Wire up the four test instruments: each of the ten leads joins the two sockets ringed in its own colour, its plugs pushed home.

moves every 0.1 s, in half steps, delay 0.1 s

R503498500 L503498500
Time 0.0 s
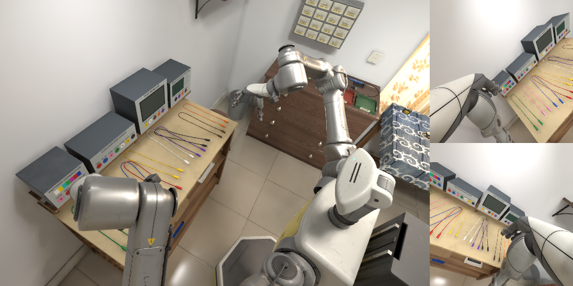C550 R550644415500600500425500566104t509490633i525612635m507613635r489613631e637619447 L452633305500600500575500434104t509510633i525388635m506387635r489387631e490637222

Li499500500m500502500
Li497500500m499521498r499511501
Li494500500m498547484r499545493
Li493500500m500558458r500563468
Lm501541454r501553444
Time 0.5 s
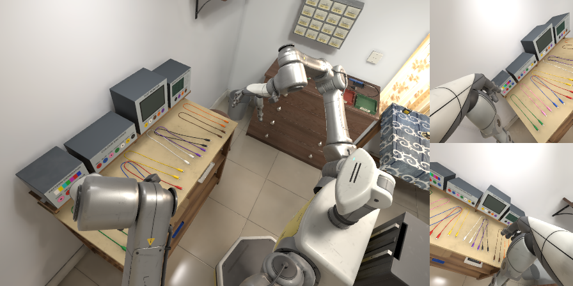C550 R550644415500600500425500566104t509490633i525612635m507613635r489613631e637618447 L452633305500600500575500434082t509510633i519388634m505436617r487433622e490637222

Lm502517467r502524450
hold
Lm500501493r500500492
Lr500500498
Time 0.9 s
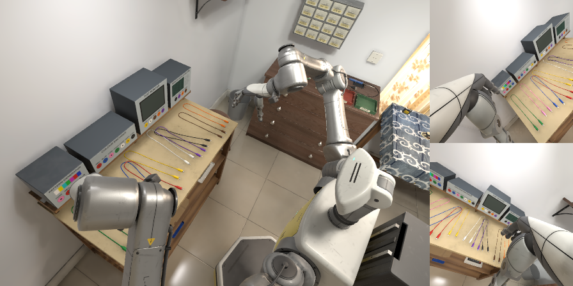C550 R550644415500600500425500566104t509490633i525612635m507613635r489613631e637618447 L452633305500600500575500434073t509510633i517389635m507453583r489457573e490637222

Ri499500500m500498500 Lm500500497
Ri497500500m499479498r500489501
Ri494500500m498453484r499455493
Ri493500499m500442458r499437468
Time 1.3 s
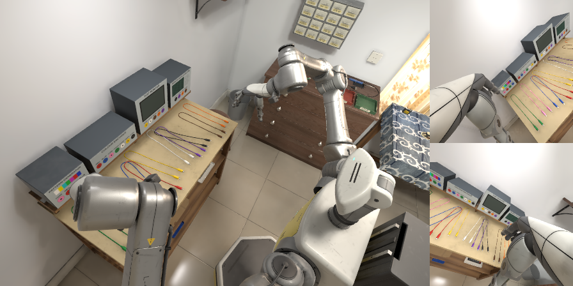C550 R550644415500600500425500566099t509490633i523612635m506599634r489606632e637618447 L452633305500600500575500434073t509510633i517389635m507453581r489457572e490637222

Rm501459454r500447443
Rm502483467r500476450
Rr501495477
Rm500499493r502499493
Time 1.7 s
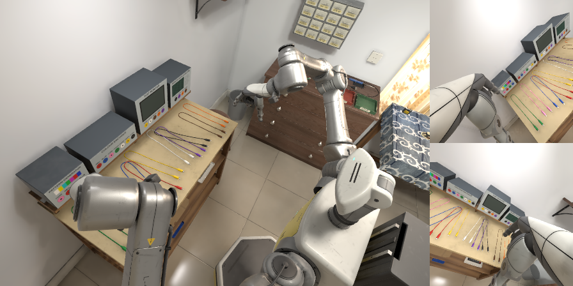C550 R550644415500600500425500566074t509490633i517612634m507547585r488543575e637618447 L452633305500600500575500434073t509510633i517389635m507453581r489457572e490637222

Rm500500495r501500497
R503496500 L503494500
R503490500e499492501 L504488498e497492503
R503478500e499480501 L506478500e499480501
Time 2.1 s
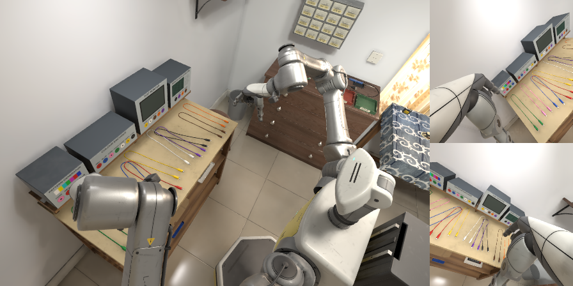C550 R550643415500600500425500566074t509490633i517612634m507547580r489543572e637618447 L452632305500600500575500434073t509510633i517389635m507453581r489457572e490636222

R504466498e499468501 L506466500e499466501
R506458500e499462501 L503456500e496460504
R504448501e497456500 L503446500e493456510
R503444500e496454499 L503442500e490456513
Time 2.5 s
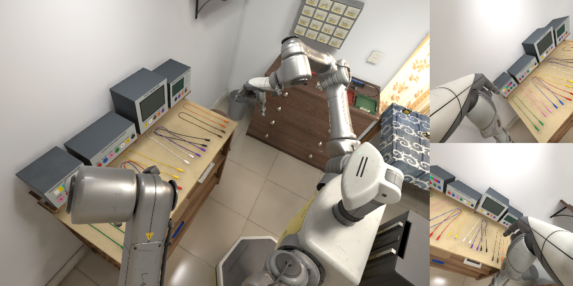C550 R550634415500600500425500566074t509490633i517612634m507547580r489543572e637610447 L452623305500600500575500434073t509510633i517389635m507453581r489457572e490628222

R503448500e497456500 L503448500e495458509
R503456500e499458501 L503456500e496460504
R503456500e499458501 L503456500e497458503
R503456500e499458501 L503454500e497458503
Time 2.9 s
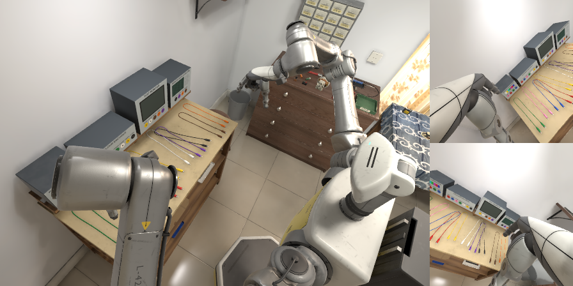C550 R550624415500600500425500566074t509490633i517612634m507547580r489543572e637600447 L452613305500600500575500434073t509510633i517389635m507453581r489457572e489619223

R504454498e497458500 L503454500e496458504
R504454498e499458501 L504454501e496458504
R503454500e499458501 L506454500e496458504
R503458500e499458501 L504456498e499458501
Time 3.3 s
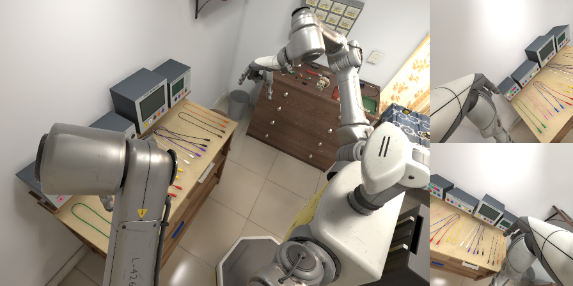C550 R550615415500600500425500566074t509490633i517612634m507547580r489543572e637591447 L452604305500600500575500434073t509510633i517389635m507453581r489457572e489610223

R503454500e499458501 L503454500e496458504
R503454500e499458501 L503454500e496458504
R504454501e499458501 L503452500e496458504
R506456500e499458501 L503454500e497456503
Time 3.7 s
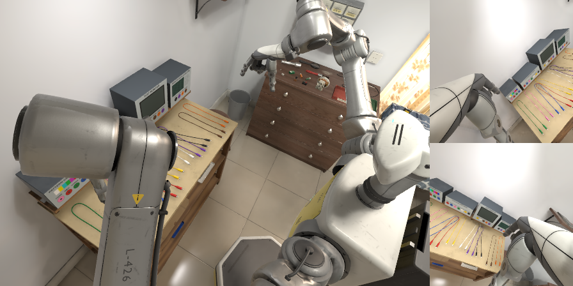C550 R550607415500600500425500566074t509490633i517612634m507547580r489543572e637584447 L452595305500600500575500434073t509510633i517389635m507453581r489457572e489603223

R504454498e499456501 L506454500e497456503
R503456500e499456501 L506454500e497456503
R503458500e499458501 L503456500e499456501
R503464500e500462503 L503462500e501458499
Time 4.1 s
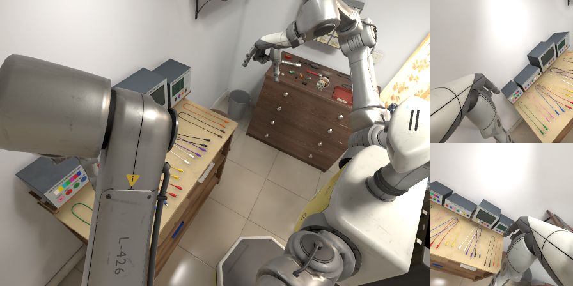C550 R550596415500600500425500566074t509490633i517612634m507547580r489543572e637572447 L452585305500600500575500434073t509510633i517389635m507453581r489457572e489590223

R503474500e500470503 L504472498e501468496
R504484501 L506484500e499480501
hold
hold
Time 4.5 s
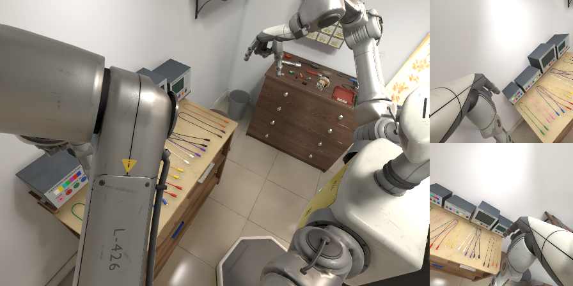C550 R550593415500600500425500566074t509490633i517612634m507547580r489543572e638567447 L452582305500600500575500434073t509510633i517389635m507453581r489457572e490586221

L503496500
hold
hold
B502499501
R504498498 B509497505
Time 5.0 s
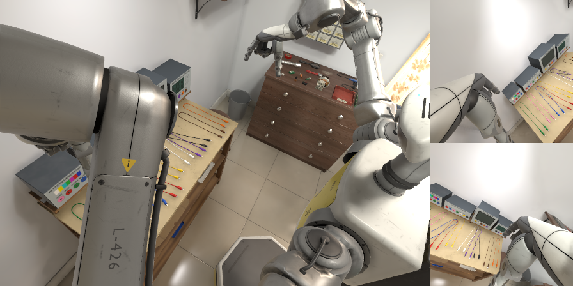C550 R550593415500600500425500566074t509490633i517612634m507547580r489543572e637567447 L452582305500600500575500434073t509510633i517389635m507453581r489457572e490586222

B519494510
B529490515
B537487519
B544486523
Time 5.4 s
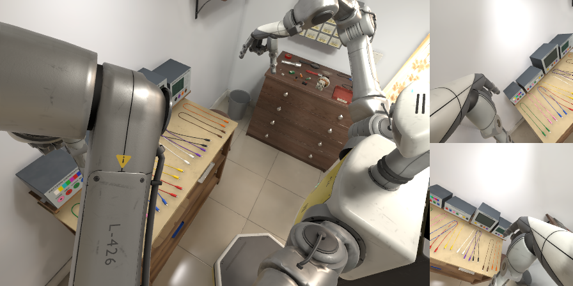C550 R542593420500600500423500563074t509490633i517612634m507547580r489543572e626568458 L447582307500600500578500437073t509510633i517389635m507453581r489457572e487586227

B550484526
B554483528
B555483529
B553483528
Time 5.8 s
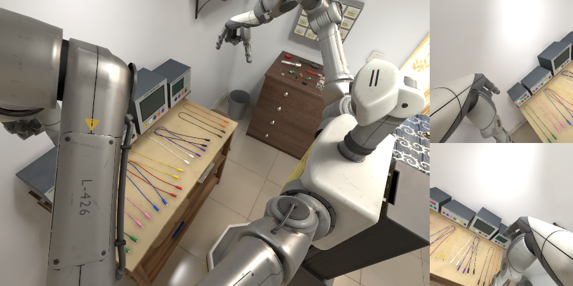C550 R521593434500600500418500557074t509490633i517612634m507547580r489543572e601567477 L436582314500600500582500443073t509510633i517389635m507453581r489457572e482586236

B551484527
B546485524
B540487521
B531489517
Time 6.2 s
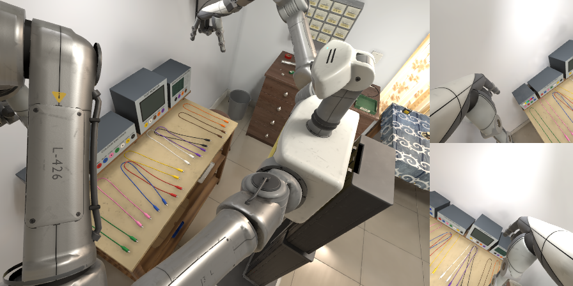C550 R500593444501600500414501551074t509490633i517612634m507547580r489543572e578567492 L423582318500600500586500449073t509510633i517389635m507453581r489457572e477586243

L507496496 B522493512
B512496506
hold
hold
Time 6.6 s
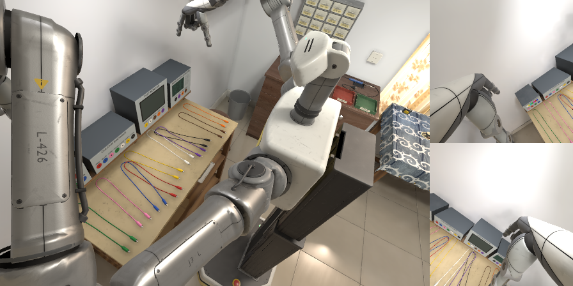C550 R492593448501600500412501548074t509490633i517612634m507547580r489543572e571567497 L419582320500600500588500452073t509510633i517389635m507453581r489457572e475585245

hold
hold
hold
hold
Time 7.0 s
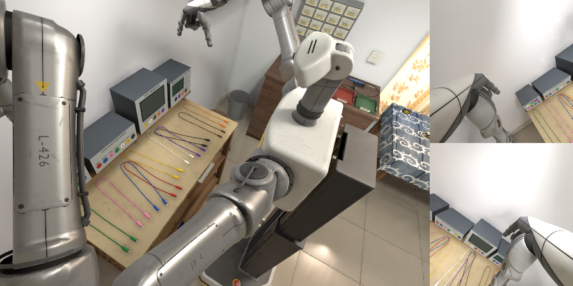C550 R492593447500600500412500548074t509490633i517612634m507547580r489543572e570567497 L420581319500600500588500452073t509510633i517389635m507453581r489457572e474586246

hold
R507502493494500500500
R508512480487500499500
R505528466476500496500e493518507
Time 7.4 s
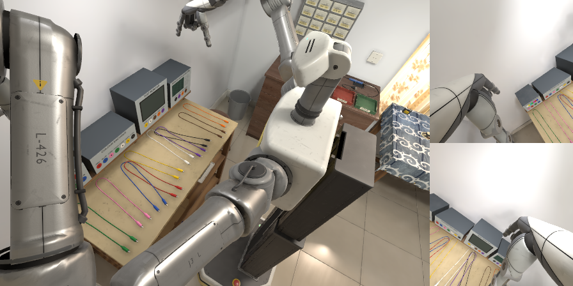C550 R492594446501600497412502548074t509490633i517612634m507547580r489543572e570568497 L419581319500600500588500452073t509510633i517389635m507453581r489457572e474586245

R503540450460502492500e493524510
R507546435446506490500e492534514
R514546419432512485500e491546519
R520540406419518478500e492554520
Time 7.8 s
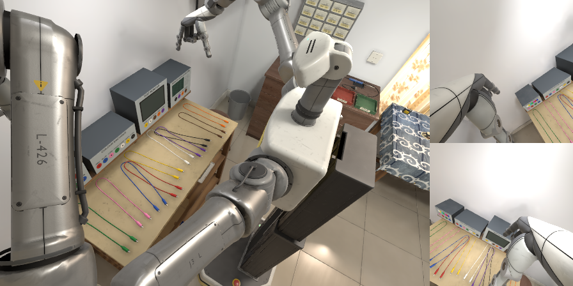C550 R493602433506594467414522547074t509490633i517612634m507547580r489543572e569575500 L419582319500600500588500452073t509510633i517389635m507453581r489457572e474586246

R523526398407526467500e493560521
R522508399397536457500e495568523
R512488409388546443500e499576524
R497470431382556429500e505584524
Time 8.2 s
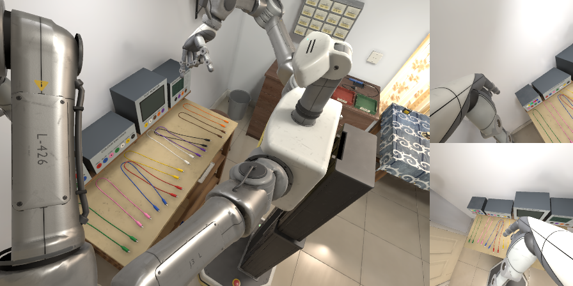C550 R497605410511550414436570533074t509490633i517612634m507547580r489543572e568587504 L419581319500600500588500452073t509510633i517389635m507453581r489457572e474586245

R474458461379564412500e509588522
R449460496377570397500e513596521
R424480533378572381500e519596518
R407518566378572370500e526602516
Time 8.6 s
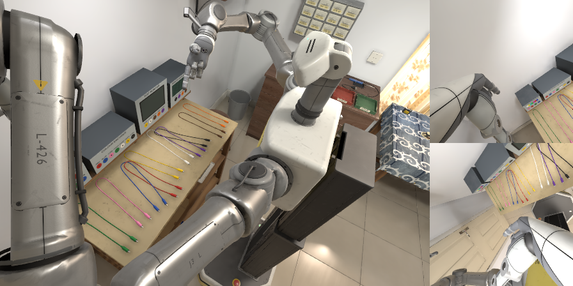C550 R490595402479480404490598482074t509490633i517612634m507547580r489543572e569600508 L419582319500600500588500452073t509510633i517389635m507453581r489457572e474586245

R399564594381570361500e530600512
R405618608385568354500
R428668608390566351500
R460710597395564350500
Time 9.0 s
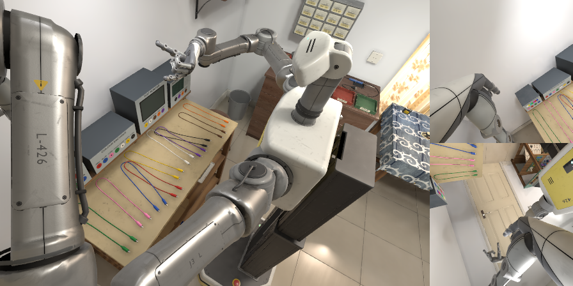C550 R464611425407485466531518407074t509490633i517612634m507547580r489543572e578623510 L419581319500600500588500452073t509510633i517389635m507453581r489457572e475585245

R498734578400562355500
R538742553408558359500
R573732525418554366500e546564492
R599714503428550373500e545558490
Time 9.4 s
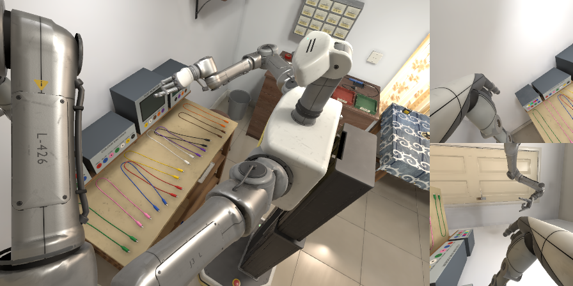C550 R466662440427567486468448421074t509490633i517612634m507547580r489543572e588638509 L419581319500600500588500452073t509510633i517389635m507453581r489457572e474586245

R614684485439542387500e541548489
R618650475450536399500e537536491
R615616469460530412500e530526492
R601586467470524427500e522522494
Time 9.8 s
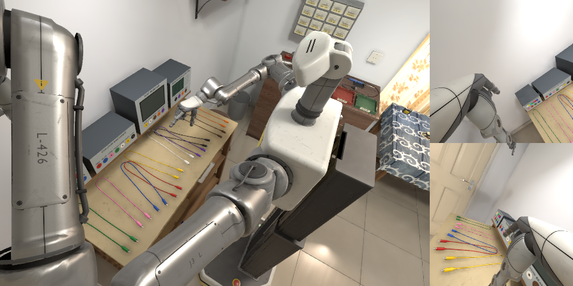C550 R492700435486592463414470459074t509490633i517612634m507547580r489543572e597647507 L419581319500600500588500452073t509510633i517389635m507453581r489457572e474586246

R581560473478516445500e517516494
R555536480485510464500
R531518488492506479500
hold
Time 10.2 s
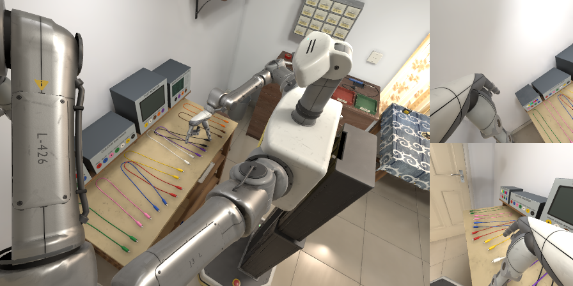C550 R507711430512585449404497472074t509490633i517612634m507547580r489543572e600649506 L419581319500600500588500452073t509510633i517389635m507453581r489457572e474586246

hold
hold
R503498500
hold
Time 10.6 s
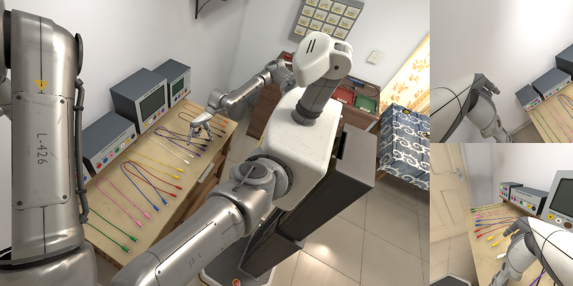C550 R509712429515585449404500473074t509490633i517612634m507547580r489543572e600650506 L419581319500600500588500452073t509510633i517389635m507453581r489457572e474586246

hold
R503498500
R504498501
hold
R503498500
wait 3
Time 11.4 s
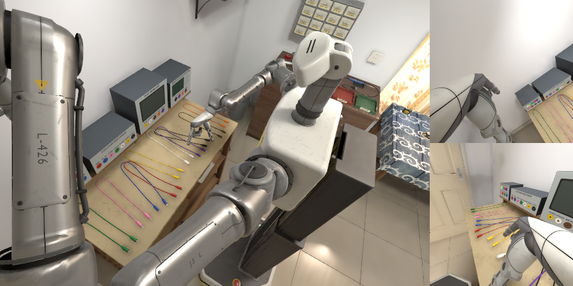C550 R509712429515585449404500473074t509490633i517612634m507547580r489543572e600649506 L419581319500600500588500452073t509510633i517389635m507453581r489457572e474586246

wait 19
Rt501505501i500491502 L506510500500502500500t501495501i500504501
R503500500500498500500t501509501i499487502 L509528503501506499500t501491501i499507501
R503502503t502511500i500486501 L514558505503514494500t502489500i500509500
R503502506501498499500t502510500i500489498 L517586508505522489500t502490500i500506499
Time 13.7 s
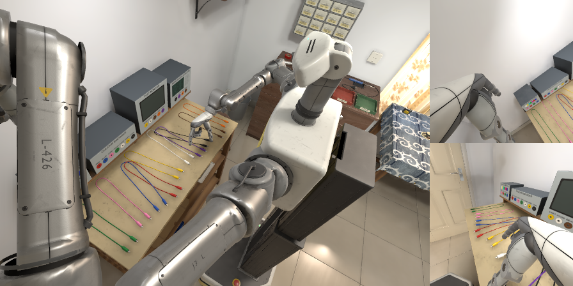C550 R509712430515585449404500472059t510499634i516600636m507547580r489543572e600649506 L420588320502600501585499448059t510501634i516398637m507453581r489457572e478586242

R503504508501494499500t502510499i500490495 L520606511505526486500t502490499
R503508511503490497500t502510496i500490492 L520612514504530482500t502490496i500504499
R502514516503488494500t503510492i500490490 L519616515502534477500t502490492i499507496
R500518520504484493500t502510490i500491493 L516616515501536476500t503490490i500510493
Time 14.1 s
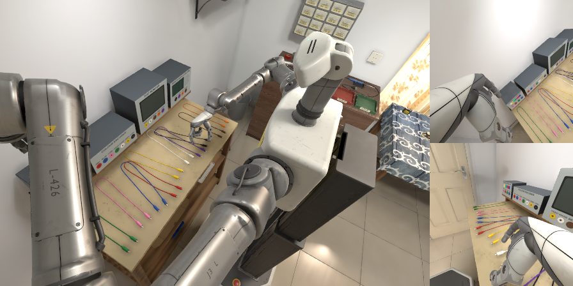C550 R510714432520585451406503466038t513512630i517585627m507547580r489543572e597646507 L425611323515599501571490430042t513488630i516406635m507453581r489457572e485586237

R501520523508478491500t502509492i500491496 L517614514498536476500t502491492i500510490
R502522524510474490500t502510496i501490499 L519612515498538476500t502490496i500509492
R502524524511470488500i501489500 L522612515498538476500i500509495
R503524523510468490500t501505500i501495500 L520612517497538477500i501510498e451558522
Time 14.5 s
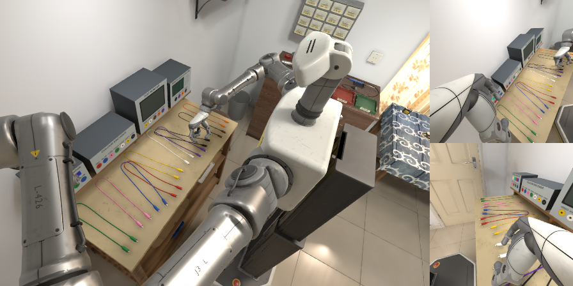C550 R510719437534586461414512450020t515524622i518573624m507547580r489543572e588643508 L429635326532595493547478414024t515476622i516419624m507453581r489457572e478594239

R503526523508468491500t501504500i501495500 L520614517500538480500t500498500i501510500e453558527
R503526523505468491500t501505500i501496500 L520612517502538483500t500498500i501510500e455568527
R503528523503468494500 L522612515507538484500t501497500i501505500e457576528
R503526523500470497500t501505500i500498500 L522612512510538484500t501494500i501505500e461580529
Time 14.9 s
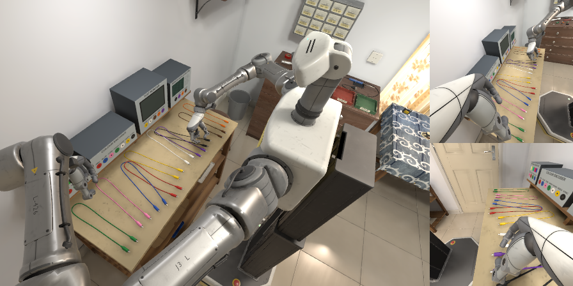C550 R511725443546585474429518432012t516529622i519568624m507547580r489543572e578644506 L433659329541590484518475405016t516474622i518430624m507453580r489457572e469608244

R503530520496470499500t501505500e479512493 L522614512512538484500e465582533
R503532520494470500500t500503499i500497499e464528485 L520612514514538483500t501495500e468588539
R503536517496472499500t501511497i502488495m500500498r500501497 L520610514515538481500t500497499i500504498r500500499e469592545
R503538514497474497500t500502500i500499500m500500501r500501500 L520612514515536481500t501490497i502511495m500500497r500500497e471594550
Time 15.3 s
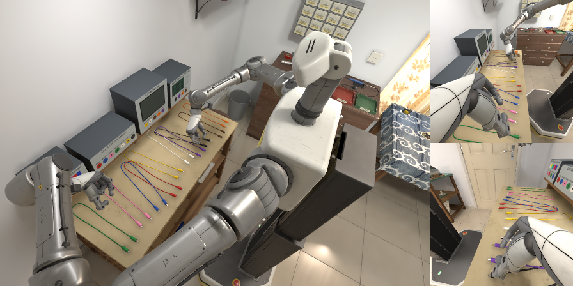C550 R511732447552584481445516418004t517535621i519563622m507547579r489543571e572649503 L437683331548586480487484402008t517468622i519434624m507453580r489457572e463625251

R503532511499482499500i499504501m500500501 L520614514512534481500t500498500i499499500m500500499r501500500
R503526506499490499500r500500501 L520614514510534484500i499496502m500500501r500500501
R503518503i499503501 L520614517507532484500m500500502
R503512503t500499500 L520612514504528487500
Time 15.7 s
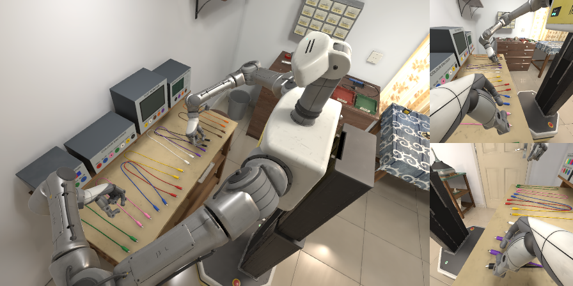C550 R512738449554583485453515413006t517535622i518567623m507547580r489544571e568653501 L441708334554580474462496407006t517465622i518433624m507453580r489457572e459645263

R503506503501498501500 L516596512501522490500
R503502500 L512572508500516494500
R501500499 L507542504
L504518501
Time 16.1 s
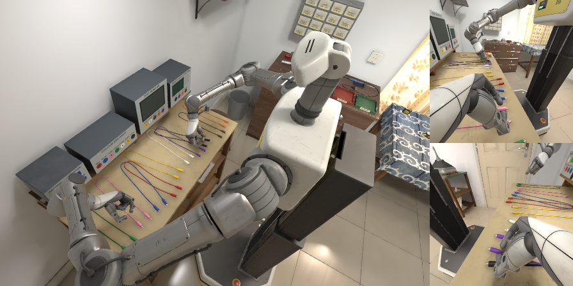C550 R512739449554583486453516413006t517535622i518567624m507547580r489544571e568654500 L443724336555577468452499413006t517465622i518433624m507453580r489457572e458656273

hold
L501498499
hold
hold
hold
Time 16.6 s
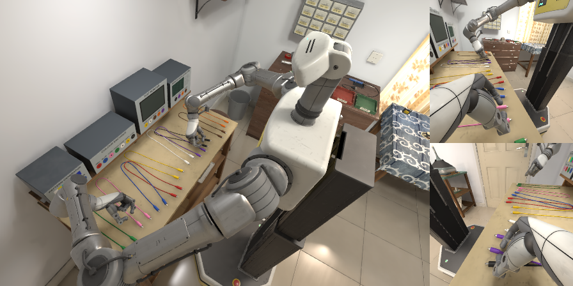C550 R512739449554583486453516413006t517535622i518567624m507547580r489544571e568654500 L443725336555578468452498412006t517465622i518433624m507453580r489457572e458656274

hold
L503496500
L504494498
hold
L503498500
hold
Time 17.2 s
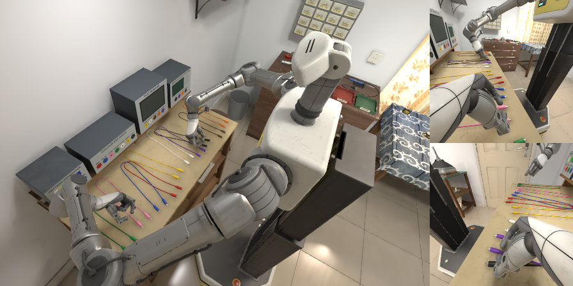C550 R512739449554583486453516413006t517535622i518567624m507547580r489544571e568654500 L443724335555578468452498412006t517465622i518433624m507453580r489457572e458656273

hold
R507508490500502500500
R509518481
R509530479
R508534483500502500500
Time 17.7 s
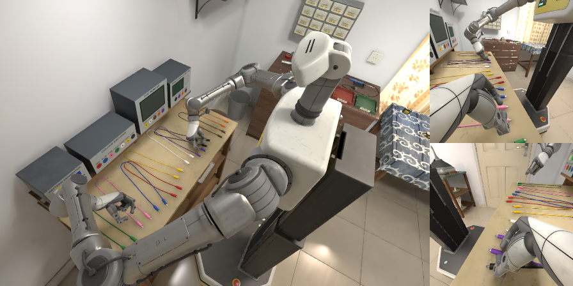C550 R513743446554583485453516413006t517535622i518567624m507547580r489544571e568656499 L443724336555578468452498412006t517465622i518433624m507453580r489457572e458656273

R507526490
R504512496
hold
R500500500
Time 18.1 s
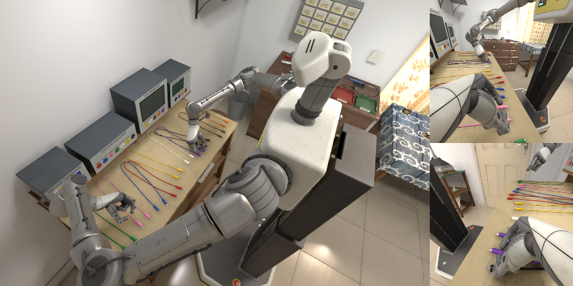C550 R513747445554583485452516414006t517535622i518567624m507547580r489544571e568659498 L443724336555578468452498412006t517465622i518433624m507453580r489457572e458656273

hold
hold
hold
hold
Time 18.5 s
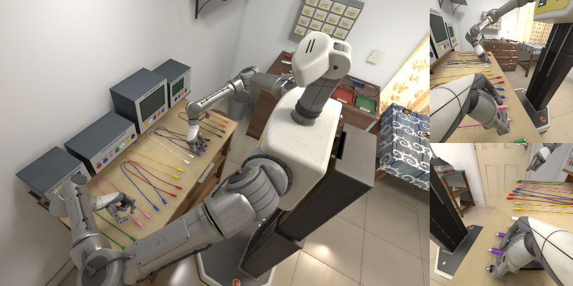C550 R513747445554583485452516414006t517535622i518567624m507547580r489544571e568659498 L443724335555578468452498412006t517465622i518433624m507453580r489457572e458656273

R503502500t500500501
hold
R503502500t500499501
hold
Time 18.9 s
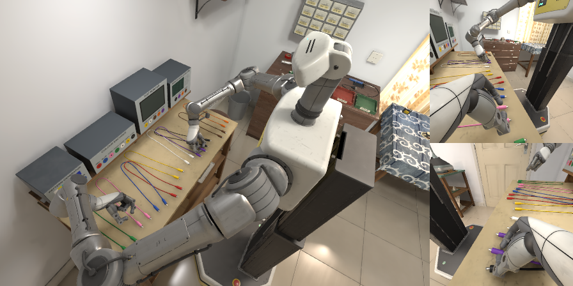C550 R513747445554583485452516414006t517535622i518567624m507547580r489544571e568659498 L443724335555578469452498412006t517465622i518433624m507453580r489457572e458656273

hold
hold
R504504498t500502500i500497500
R506504497t501505500i501495500 L503500500
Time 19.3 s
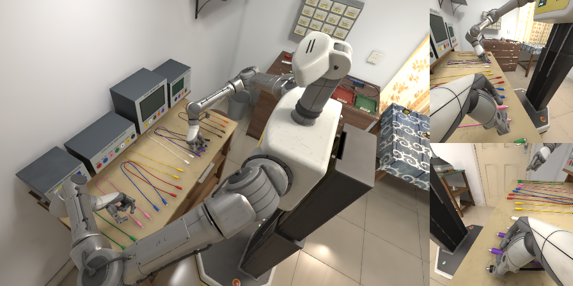C550 R513747445554583485452516414005t517535622i518567624m507547580r489544571e568659498 L443724335555578468452498412006t517465622i518433624m507453580r489457572e458656273

Rt501505500i501495500 L503504500500502500500
Rt501505500i501495500 L504510501
R504500501t500501500i500499500 L503520503499506501500e493506521
R504498501t500504498i500495497m500500499r500500499 L506532503499510501500
